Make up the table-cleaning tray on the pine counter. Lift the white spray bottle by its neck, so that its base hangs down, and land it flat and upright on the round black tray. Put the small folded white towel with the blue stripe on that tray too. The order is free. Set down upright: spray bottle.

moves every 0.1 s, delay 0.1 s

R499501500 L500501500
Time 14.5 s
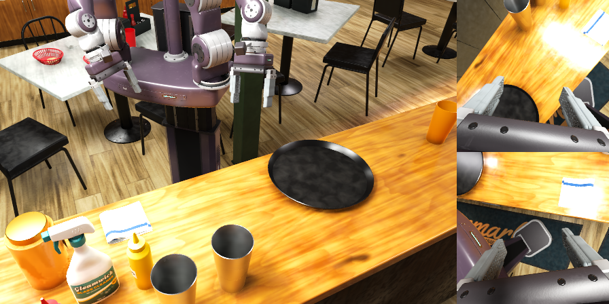C539 R423637480536592484432515428094e399534536 L514624454495591460421521557094e483532521

R498501500 L498502496499502499500
R497501499500501500500 L495503489497506497496
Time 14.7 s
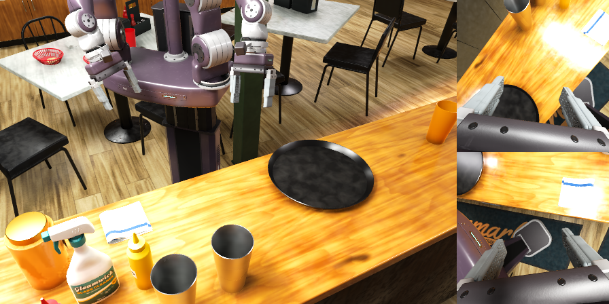C539 R423637480536592484432515428094e399534536 L514624453495591459421521558094e483532521

R494502498500503500500 L490505477495511495500
R489502497500505500500 L485506465493515493500
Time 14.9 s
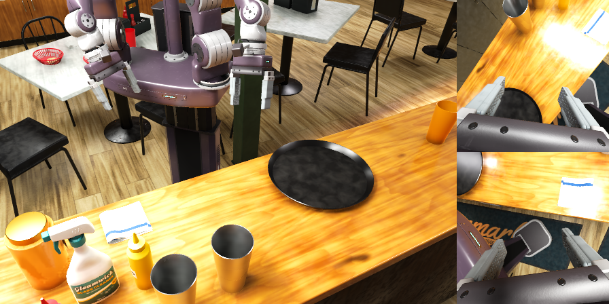C539 R422637480536592484431515429094e399534536 L512625449495590457427526563090e485532519

R486501496500506500500 L480508457492518491500
R483501495500507500500 L475511454492519490496
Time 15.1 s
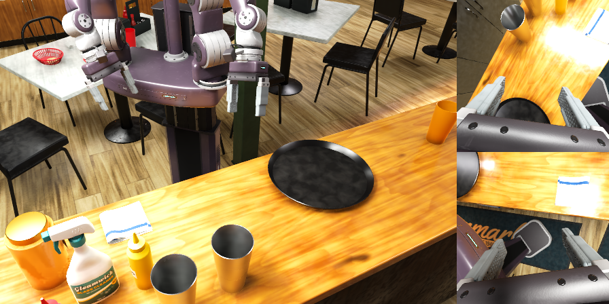C539 R419637479535592482428515433094e398534536 L508627440494588453437534570090e488532515

R482502495500507500500 L471512455492519489500
R481502495500507500500 L468513458492518489497
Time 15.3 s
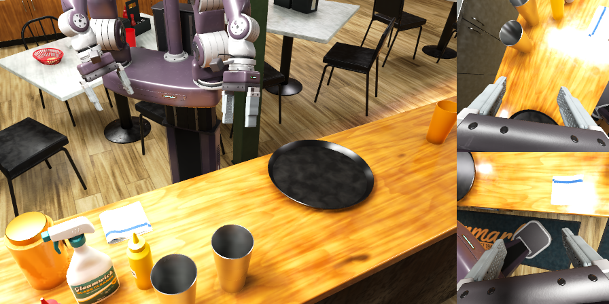C539 R416637478535592481425515436094e398534536 L504629433494586450447540575086e489533511

R481501496500507500500 L464514461492517489500
R481501498500508501500 L462516464493517489500
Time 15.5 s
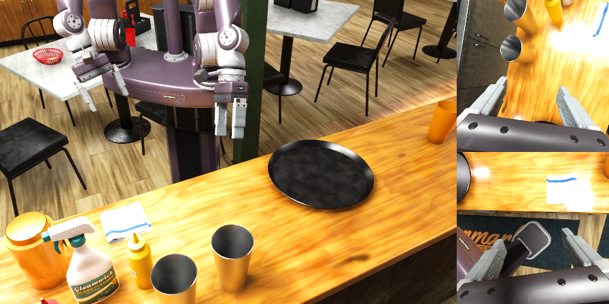C539 R411637477534592479421515440094e397534536 L495632422495584445463549579083e490536502

R481502498500508501500 L460517468494516489500
R481502499500507500500 L458518472495516489495
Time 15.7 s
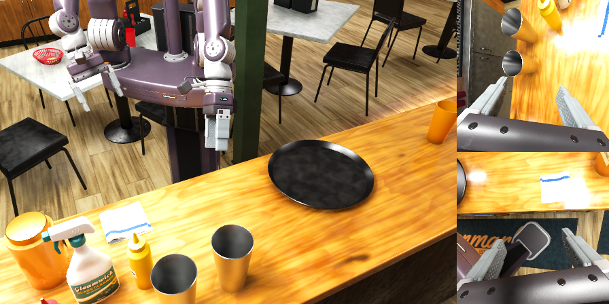C539 R408637477532592477418515444094e397534536 L489635417495582443473554580083e489538499

R481501499500507500500 L456520475495515488500
R482501499500508501500 L455521479496515488500
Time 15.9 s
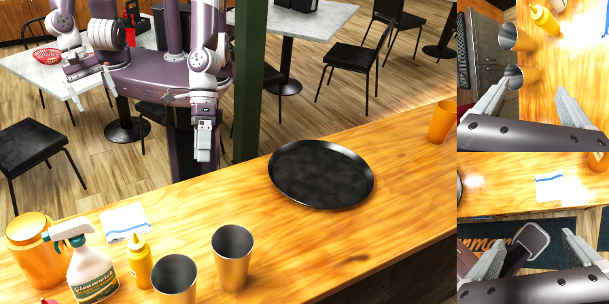C539 R404637476531592475415515449094e396534536 L477640410496580441490559580078e485544491

R482501499500508501500 L454522483496514487500
R481502500500507500500 L454523486497514487496
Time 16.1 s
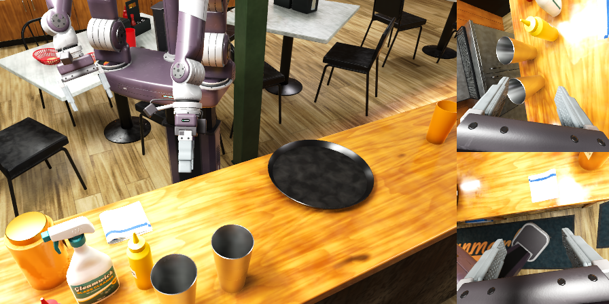C539 R401637476530592474413515453094e396534537 L470643407497580440501560580078e483546488

R481502501500507500500 L454524490498514487500
R481501502500508500500 L453525494498514487500
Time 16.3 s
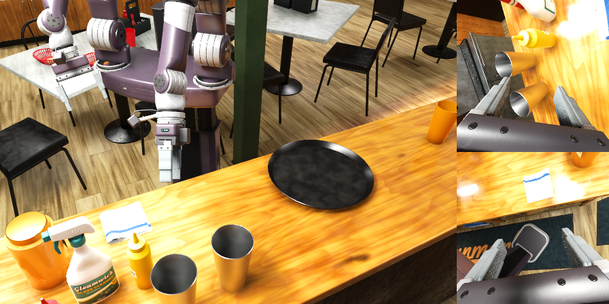C539 R397637476529592472411515458094e395534537 L460648404499579438514561578074e477549482

R482501502500508500500 L453526498498514486500
R482501503500507501500 L453527502499514485496
